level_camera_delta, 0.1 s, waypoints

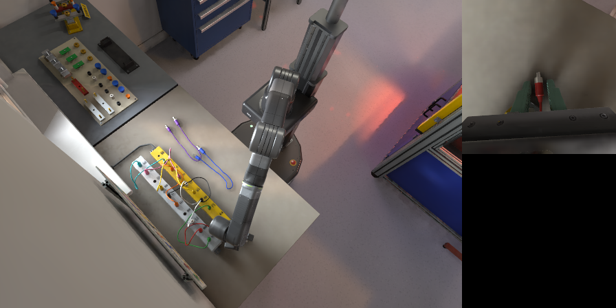R 105 1281 153, 40 91 -7, -18 0 -98, 26. Base. Camera 1302, 4 92 40, 100 -5 0

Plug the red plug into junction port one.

R500502500500500500474 B500500500
